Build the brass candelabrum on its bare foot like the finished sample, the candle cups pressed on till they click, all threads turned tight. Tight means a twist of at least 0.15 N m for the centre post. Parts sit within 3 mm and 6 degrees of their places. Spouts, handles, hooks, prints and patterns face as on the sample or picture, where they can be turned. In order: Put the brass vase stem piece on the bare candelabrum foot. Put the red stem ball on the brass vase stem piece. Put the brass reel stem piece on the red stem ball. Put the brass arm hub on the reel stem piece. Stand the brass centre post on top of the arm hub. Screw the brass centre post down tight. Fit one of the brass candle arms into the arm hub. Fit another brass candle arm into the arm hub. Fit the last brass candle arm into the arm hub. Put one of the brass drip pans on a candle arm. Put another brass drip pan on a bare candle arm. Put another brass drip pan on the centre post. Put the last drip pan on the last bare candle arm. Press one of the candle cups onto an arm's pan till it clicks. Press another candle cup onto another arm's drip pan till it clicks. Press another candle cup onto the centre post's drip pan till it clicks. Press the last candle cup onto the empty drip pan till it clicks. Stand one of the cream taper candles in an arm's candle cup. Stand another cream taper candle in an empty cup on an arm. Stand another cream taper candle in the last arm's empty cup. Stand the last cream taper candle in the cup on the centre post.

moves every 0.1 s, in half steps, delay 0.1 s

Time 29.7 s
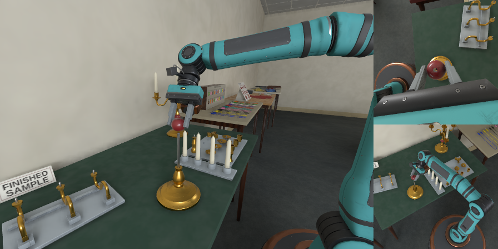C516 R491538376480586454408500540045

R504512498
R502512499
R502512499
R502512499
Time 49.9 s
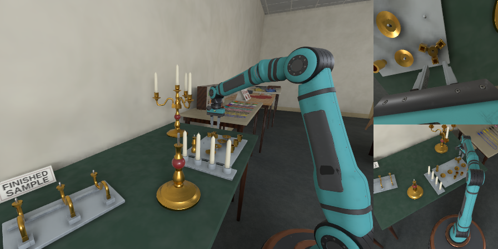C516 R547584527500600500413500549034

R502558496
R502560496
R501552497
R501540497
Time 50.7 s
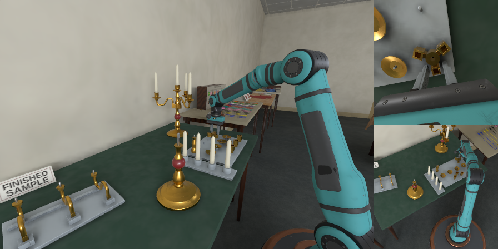C516 R547598527500600500413500550034

R499498498500500500466
hold
hold
hold
hold
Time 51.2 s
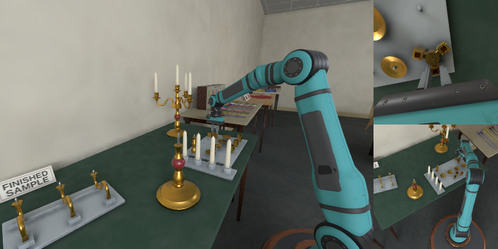C516 R547598527500600500413500550019

hold
R501470497
R499446494
R493424476
R484418452
R472426419500498500500
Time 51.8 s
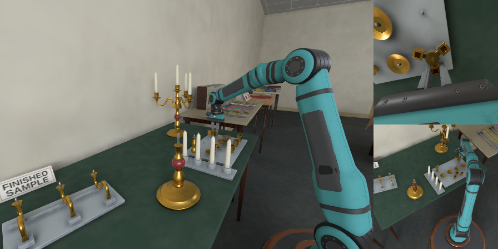C516 R547592526500600500413500550019

R461432393
R454438376500496500500
R452438371
R454440370498496501500
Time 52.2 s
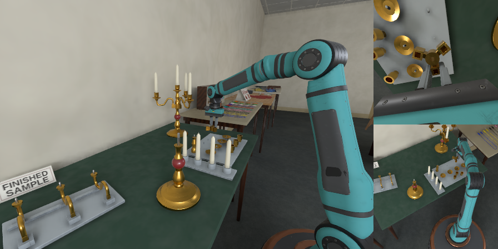C516 R541581512500600500413500549019

R455440370
R454440370
R454440370498498501500
R453440371498496501500
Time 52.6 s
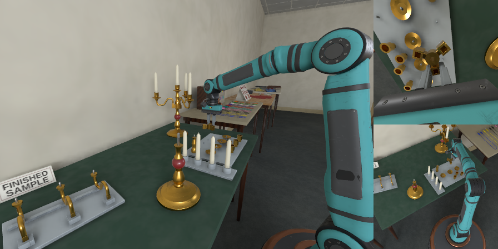C516 R534572491500600500412500548019

R453440371
R453440369498496501500
R454440368
R454438368
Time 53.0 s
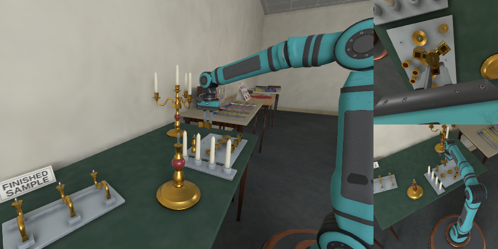C516 R526563470500600500411500546019

R454440371498498501500
R454440371498496501500
R454440371
R453440371498496501500
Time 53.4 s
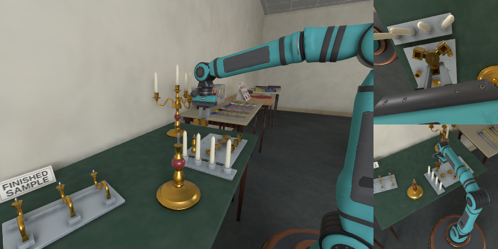C516 R518553449500600500411500545019

R453440369
R452440370498496501500
R453440370
R454438371
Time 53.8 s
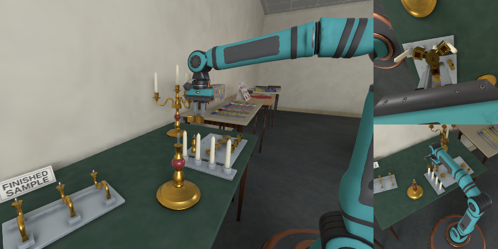C516 R511544428500600500410500543019

R455438371498498501500
R455438371498496501500
R453440370
R453444370
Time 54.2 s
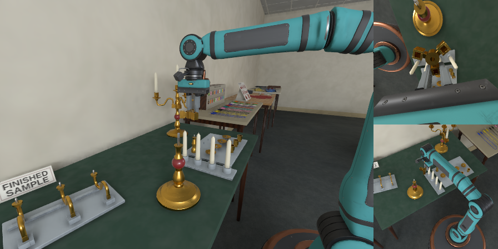C516 R504536410500600500409500542019

R455454376498498501500
R466488404
R479520437498498501500
R491530469
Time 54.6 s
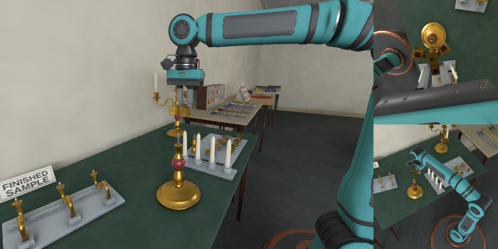C516 R496528387500600501409500540019

R497520488
hold
hold
hold
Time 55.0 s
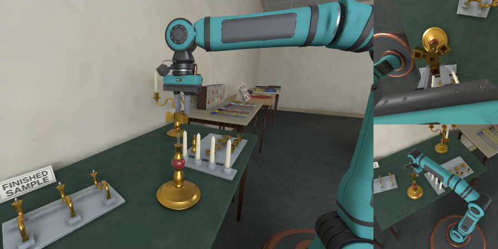C516 R494532383500600500408500540019

hold
hold
R504494500
hold
hold
R504496500
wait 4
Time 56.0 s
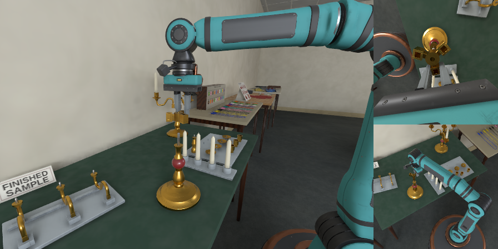C516 R495532384500600500408500540019

R502500499
R502506499
R502510499
R504512500
R504510500
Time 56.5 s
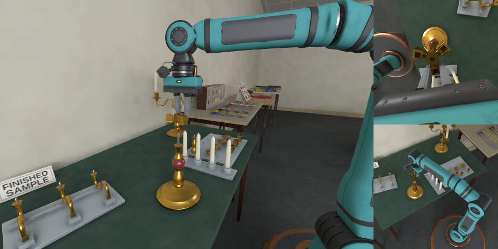C516 R494534384500600500408500540019

R504510500500498500500
R502510499
R502512499
R502512499
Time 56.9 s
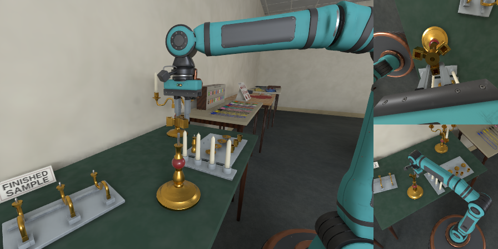C516 R495536384500600500408500539019

R502510499
R504510498
R504510498
R504512498
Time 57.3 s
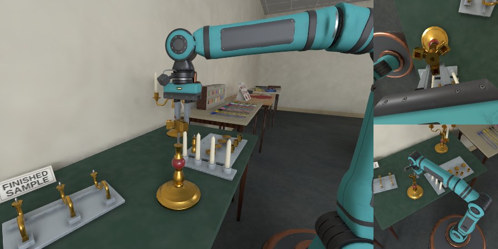C516 R494539384500600500408500539019

R503512501
R503512501
R503510501
R502510499
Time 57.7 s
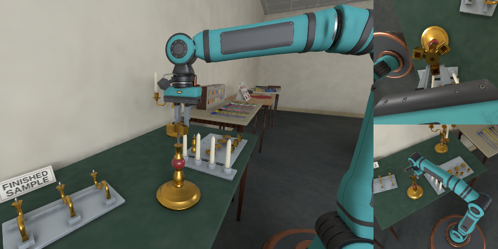C516 R495541384500600500408500539019

R502510499
R502512499500498500500
R504512498
R504510498
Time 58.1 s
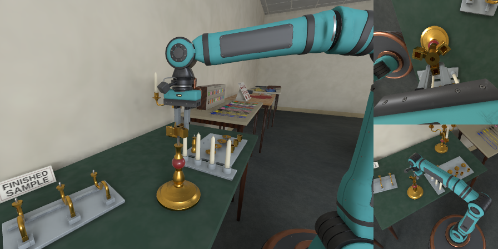C516 R494544384500600500408500539019

R504510498
R502510499
R502510499
R502506499
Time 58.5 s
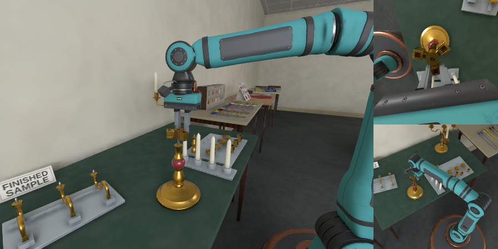C516 R495546384501600500408500538019

hold
hold
R503500503500500500500
R503498503
R502496504
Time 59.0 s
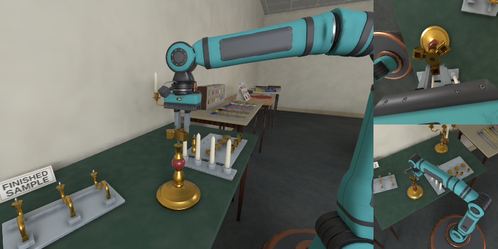C516 R495546384500600499408500538019

R500494500
R501494497
R502494495
R505496496
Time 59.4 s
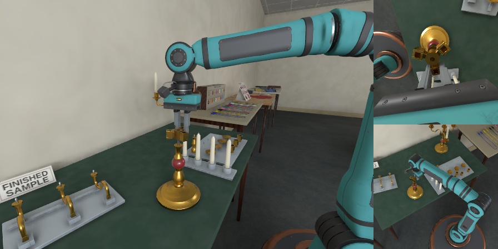C516 R494546384500600500408500538019

R507496497
R507496501
R503496503
hold
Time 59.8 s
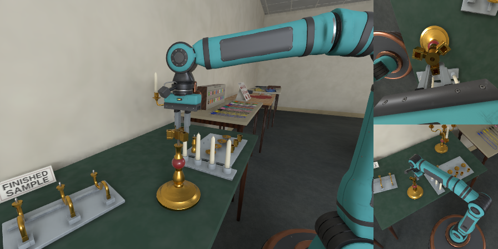C516 R495546384500600500408500539019

R502496499
R502500499
R502502499
R502502499
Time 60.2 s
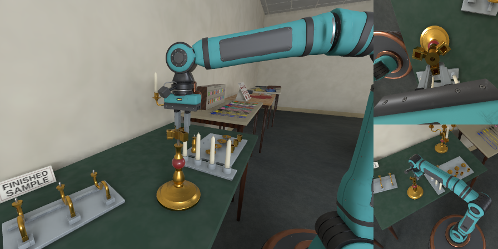C516 R495547384500600500408500538019

hold
R504498498
hold
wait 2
R502508499
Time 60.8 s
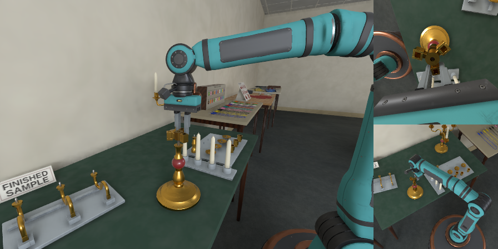C516 R495547384500600500408500538019

R502520499
R502526499
R502524499
hold
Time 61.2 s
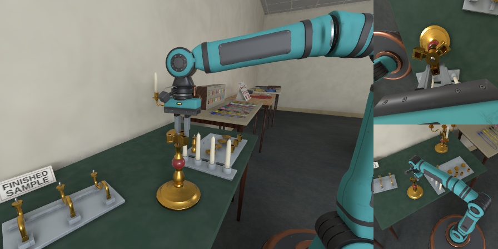C516 R494550384500600500408500538019

R504506498500500500515
R504500498
hold
hold
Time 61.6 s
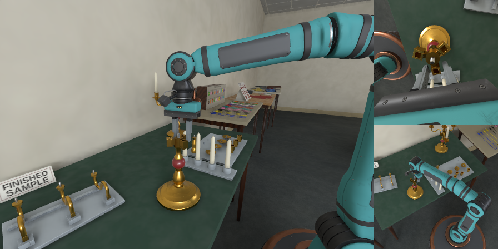C516 R494552384500600500408500538034

hold
hold
R502466499
R502440506
R509434537501494502500
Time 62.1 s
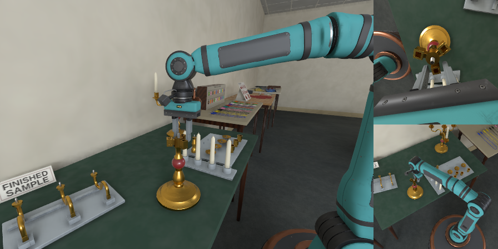C516 R494551384501600500408501538034

R516456576501488502500
R524488611500482500500
R526508629500478500511
R529522636500478500500
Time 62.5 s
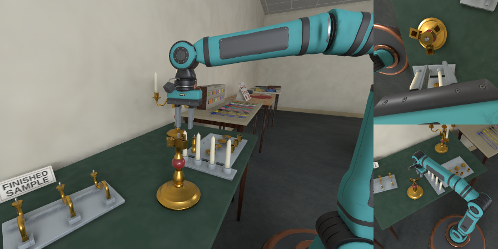C516 R497544396500600500405500532034

R529526638500476500500
R529528639502478499500
R529528639502476500500
R528528639502476500500
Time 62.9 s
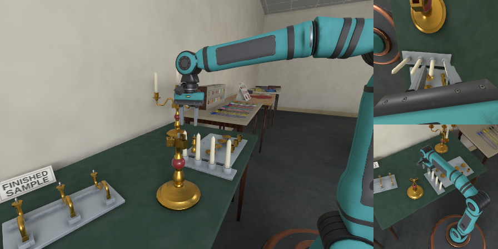C516 R501549418500600499402500519045

R529528639502476500500
R528534637502476500500
R527542634502476500500
R526560622502474500500
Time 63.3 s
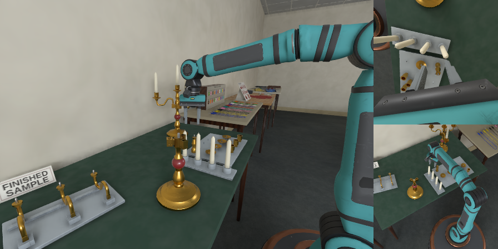C516 R505554440500600499400500506045

R523576609502474500500
R519580584502476502500
R512572558502482502500
R508546531500488500500
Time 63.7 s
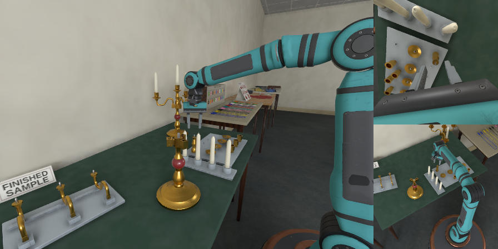C516 R508566458500600500400500492045

R505524513
hold
R502500498502500500500
hold
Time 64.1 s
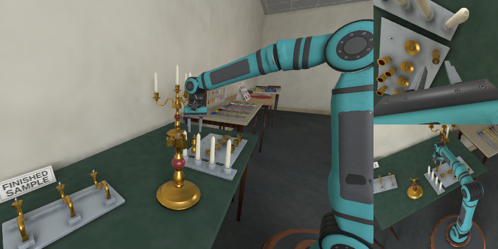C516 R509570460500600500401500488045

hold
hold
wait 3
R500528500
R500560500
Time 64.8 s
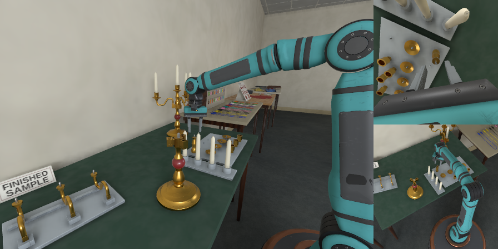C516 R509570460500600500401500488045

R500592500
R502602498
R502588498
R502566498
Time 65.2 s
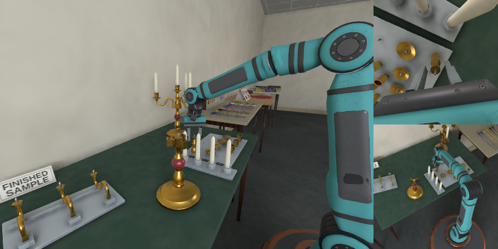C516 R508585460500600500401500488045

R502536498
hold
hold
hold
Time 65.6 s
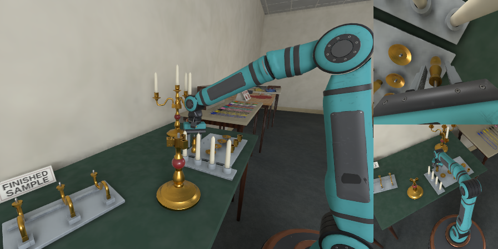C516 R509591460500600500401500488045

R502498500500500500460
R502498500500500500460
R502498500500500500463
hold
hold
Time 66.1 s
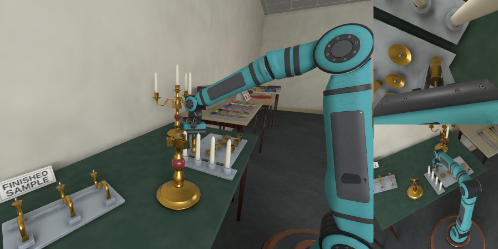C516 R509591460500600500401500488026

hold
R500472500
R500446498500498500500
R501416494500486502500
R501398490500468502500
R498382482500442500500
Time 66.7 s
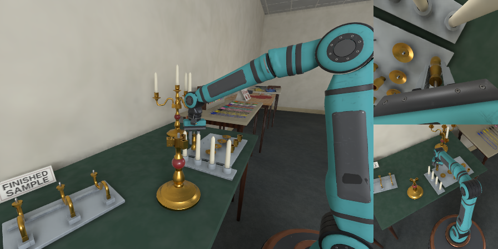C516 R508585460500600500401500487026

R496370475500422500500
R494370467500408500500
R496374462500402500500
R494390453500400500500
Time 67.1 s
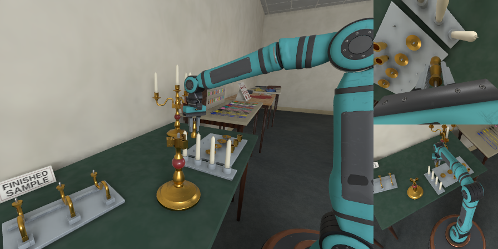C516 R508566457500600500413500451026

R490406444500398500500
R488426433500398500500
R487442425500398500500
R487454419500400500500
